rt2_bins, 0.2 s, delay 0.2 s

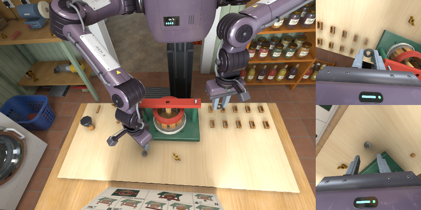R 551 -153 104, -1 0 -100, -67 -75 0, 44. L 437 142 203, 0 1 -100, 25 -97 0, 25. Base. Camera 832 -1 728, -60 -13 -79, -7 99 -11

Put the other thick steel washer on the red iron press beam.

0 128 127 116 128 127 129 153 118 106 131 128 128 128 255 128 128 128
